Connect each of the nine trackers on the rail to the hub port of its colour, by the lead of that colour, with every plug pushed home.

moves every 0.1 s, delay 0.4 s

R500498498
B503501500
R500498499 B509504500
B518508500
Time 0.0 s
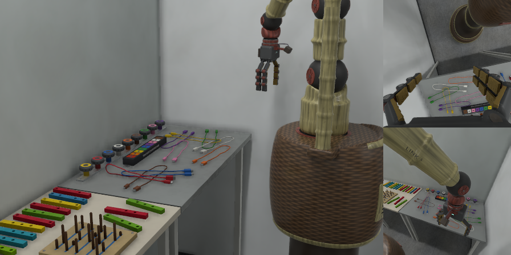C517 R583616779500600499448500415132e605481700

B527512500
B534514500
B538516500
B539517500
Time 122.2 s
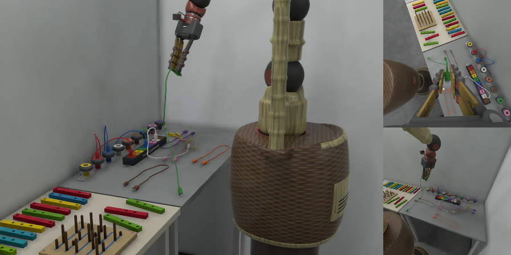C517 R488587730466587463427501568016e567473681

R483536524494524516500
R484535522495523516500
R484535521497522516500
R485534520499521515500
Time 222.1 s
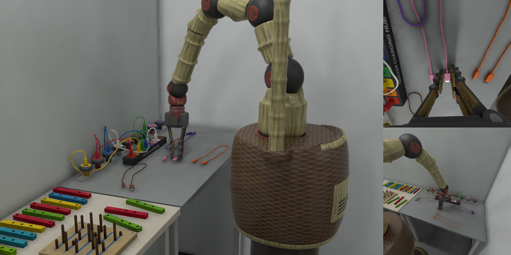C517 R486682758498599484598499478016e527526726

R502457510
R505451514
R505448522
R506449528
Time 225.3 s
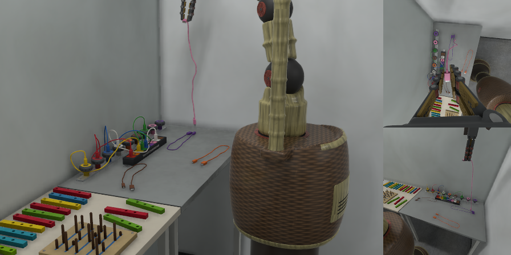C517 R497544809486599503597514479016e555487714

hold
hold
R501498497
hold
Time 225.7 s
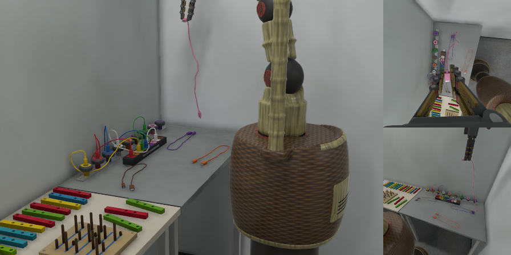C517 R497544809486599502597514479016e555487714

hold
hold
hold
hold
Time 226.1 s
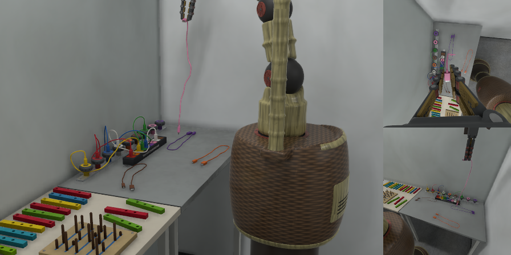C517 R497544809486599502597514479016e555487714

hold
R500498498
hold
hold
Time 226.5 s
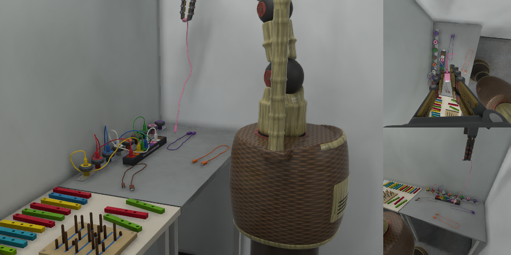C517 R497543809486599502597514479016e555487714

hold
hold
hold
hold
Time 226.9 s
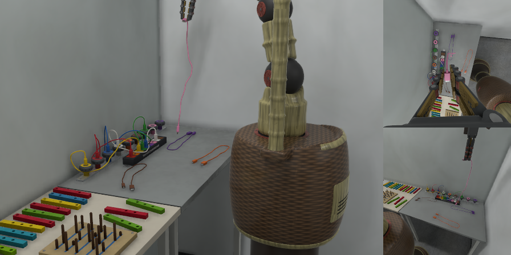C517 R497543809486599502597514479016e555487714

hold
hold
hold
hold
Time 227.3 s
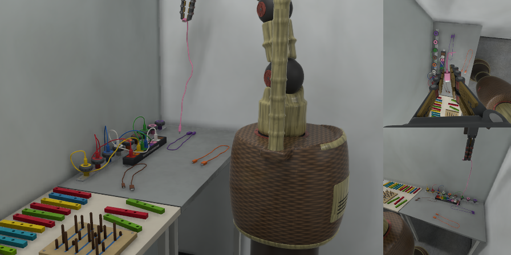C517 R497543809486599502597514479016e555487714

hold
hold
hold
hold
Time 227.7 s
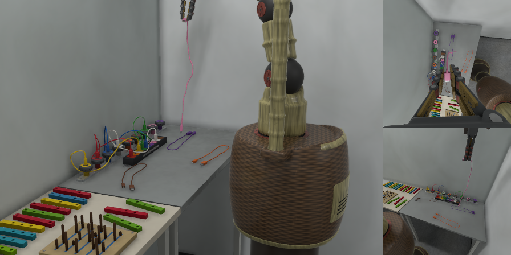C517 R497543809486599502597514479016e555487714

hold
hold
hold
hold
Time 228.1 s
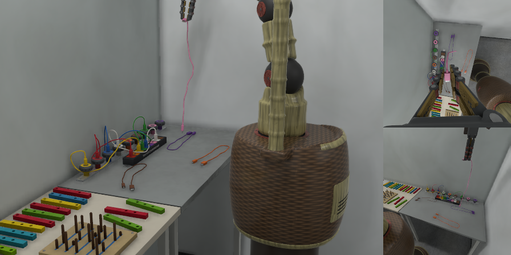C517 R497543809486599502597514479016e555487714

hold
hold
hold
hold
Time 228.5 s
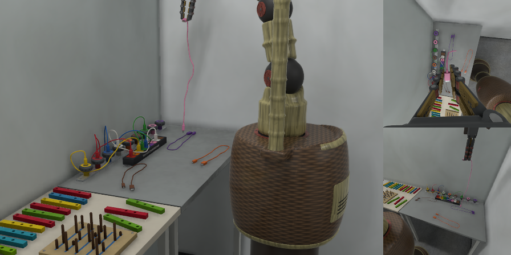C517 R497543809486599502597514479016e555487714

hold
hold
hold
hold
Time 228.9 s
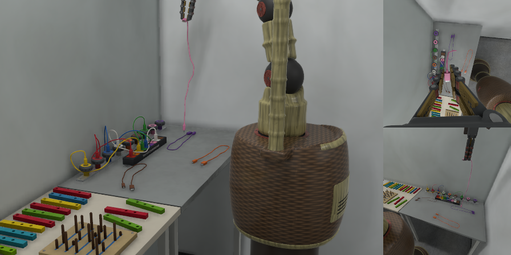C517 R497543809486599502597514479016e555487714

hold
hold
hold
hold
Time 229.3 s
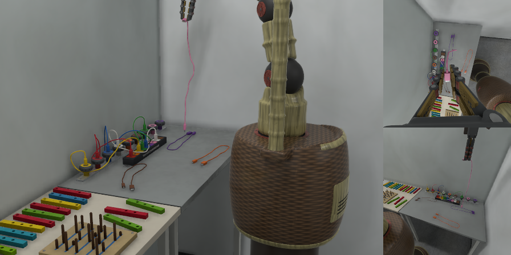C517 R497543809486599502597514479016e555487714

hold
hold
hold
hold
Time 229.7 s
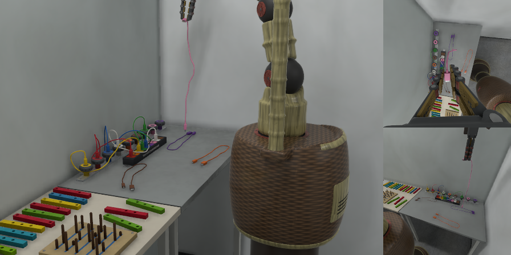C517 R497543809486599502597514479016e555487714

hold
hold
hold
hold
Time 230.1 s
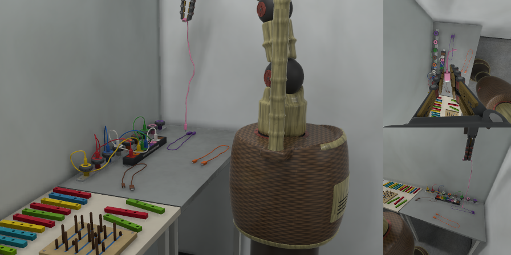C517 R497543809486599502597514479016e555487714

hold
hold
hold
hold
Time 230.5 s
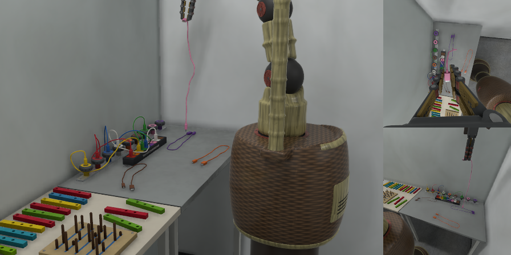C517 R497543809486599502597514479016e555487714

hold
hold
hold
hold
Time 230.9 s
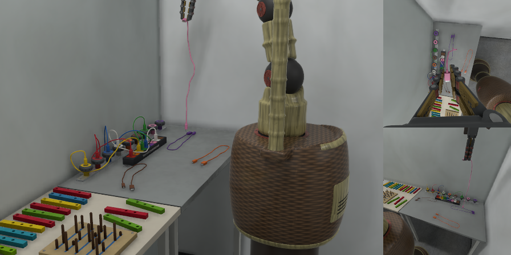C517 R497543809486599502597514479016e555487714

R509492500
R519488504500501500500
R534496509500507500500
R543513512500514500500
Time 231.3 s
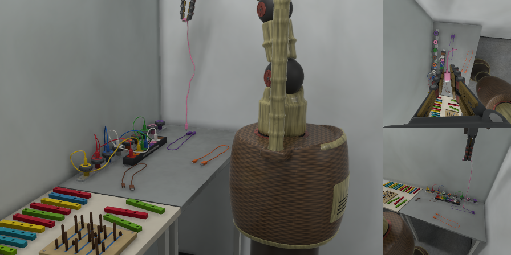C517 R497543809486599502597514479016e555487714

R536530509500524499500
R521540504500532499500
R507542499500536498500
R502537497500538498500
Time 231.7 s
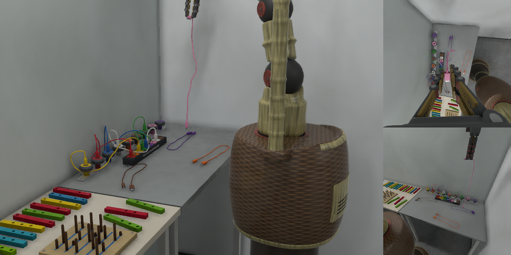C517 R504541811486599503596514476016e558486714

R501532496499538499500
R501530494499538500500
R501528493499538500500
R500528491499538499500
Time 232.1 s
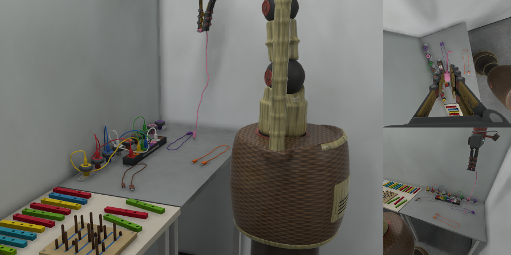C517 R515557814489599507578513438016e561485711

R498528490499538500500
R495527489499537500500
R492525488499537499500
R491525488498537498500
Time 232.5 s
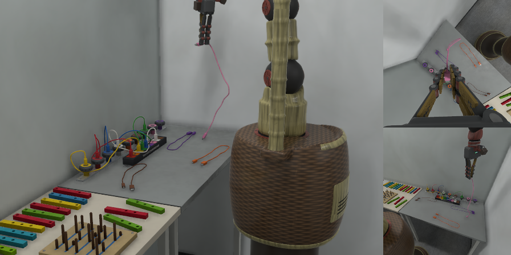C517 R515571813495599510533511406016e560486710

R488524489497537497500
R487524491496537496500
R485524492494537494500
R484524493491537493500
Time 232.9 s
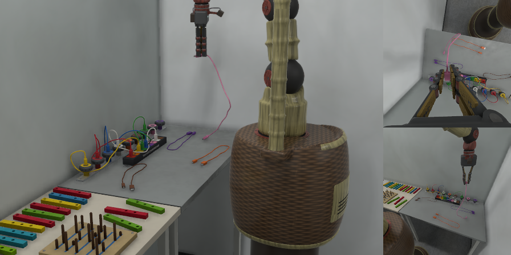C517 R513583809502600509480510402016e557488711

R484524494488537493500
R484524495486537494500
R486524495485537495500
R486524495484537497500
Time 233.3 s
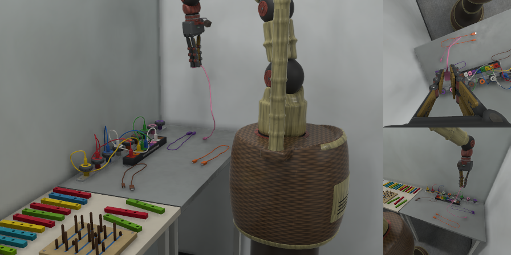C517 R507594805511599500433508426016e550494718

R486523494484538500500
R486523494484538502500
R487523495484538505500
R487524494485538507500
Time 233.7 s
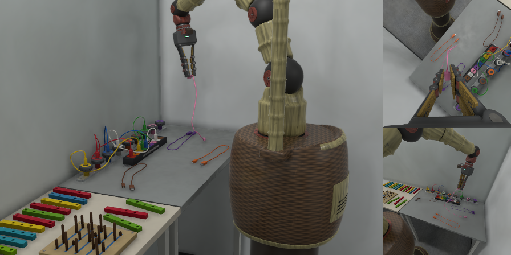C517 R500605804515595474405506469016e541508734

R487523494486538508500
R487523493487537510500
R487522493489537512500
R487521493491537513500
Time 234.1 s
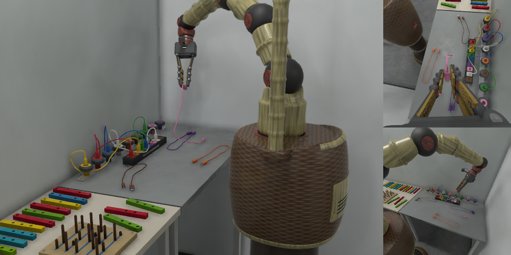C517 R494616802493586449403505522016e542521747

R487520493493535513500
R487520493494534513500
R486519493496533513500
R486519493497531513500
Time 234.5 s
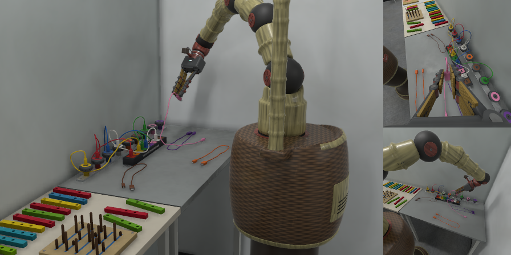C517 R488626800454572447427503568016e551523750

R486519493499529513500
R485519493500527513500
R483520494501525514500
R481522494502523514500
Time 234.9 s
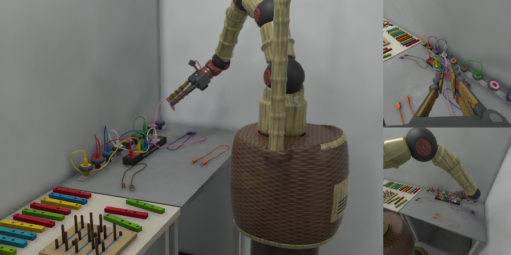C517 R482635797422555472467501594016e557521746

R478526495503522513500
R476530495504520512500
R479539496503515509500
R483543498503510505500
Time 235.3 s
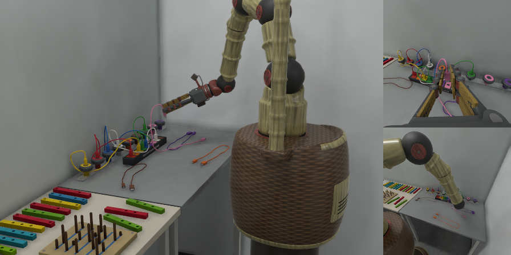C517 R475643795408538504505501600016e555526742

R491536499502505502500
R497525498
R501512498
R501504497
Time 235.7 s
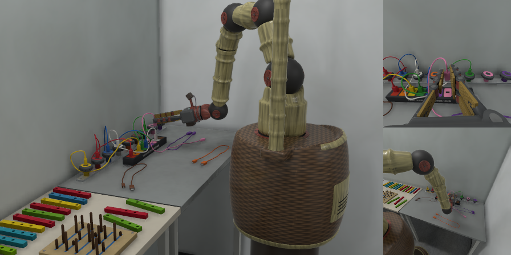C517 R466654794407523528529501596016e545543742

hold
hold
hold
hold
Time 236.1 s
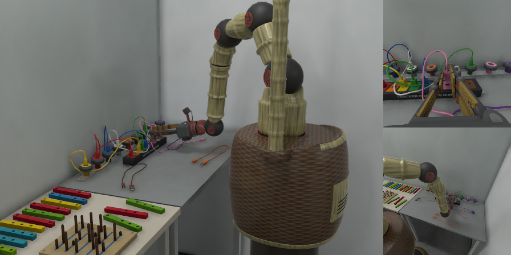C517 R462669794408519535535501594016e540555744

hold
hold
R500497500
hold
hold
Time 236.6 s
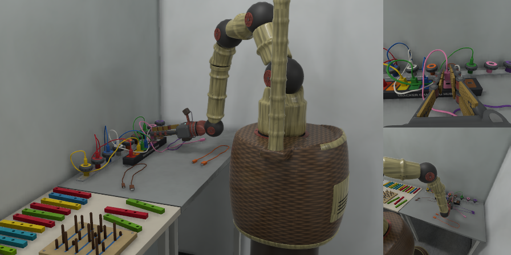C517 R462669794408520535535500594016e540555744

hold
R502499498502501503500
R503500498503502505500
R503502498
R502502498
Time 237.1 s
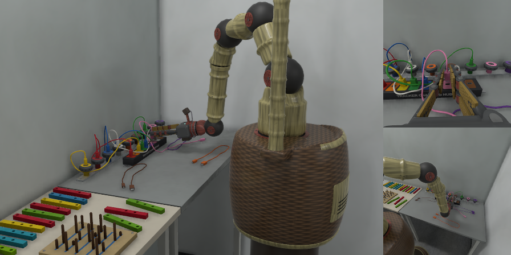C517 R462669794408520535535500594016e540555744

R501501498501500500500
R500502499
R500502499
R501503498
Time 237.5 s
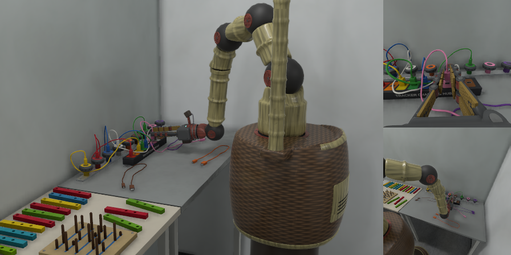C517 R463670794408515537537499593016e540558745

R501504498
R501507498
R501509498
R501511498
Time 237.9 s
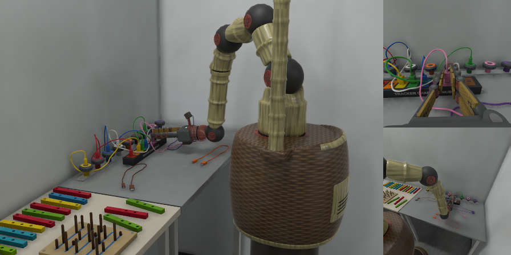C517 R463671794408514537537499593016e540560745

R501511498
R501513498
R501513498
hold
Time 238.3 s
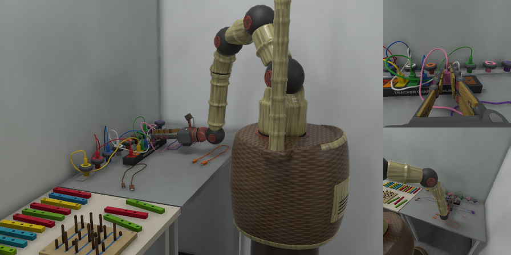C517 R463672794408512537537499593016e539562745

hold
R501504498
R501499499498501498510
R501498499498501498507
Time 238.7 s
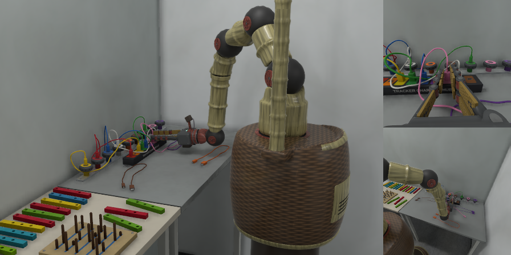C517 R463674794408511537537498593016e539564746

Re502500492
R501498499500500499500
hold
hold
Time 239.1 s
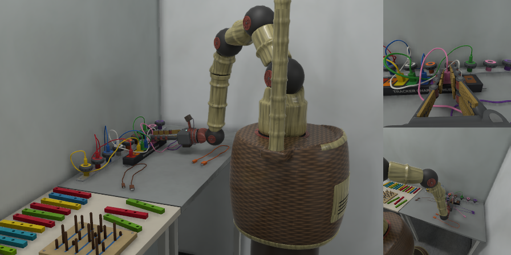C517 R463674794408513537537499593016e539563746

R502498498
R509496495
R519493491500500499500e510493497
R532487486498500496500
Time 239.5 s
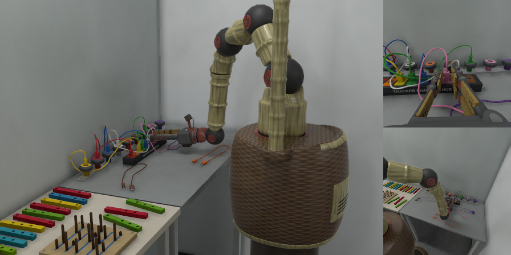C517 R463674794408514537537499593023e540563745

R540482483496500492500
R539476484494499485500
R533473488492496479500
R525470497492492477500
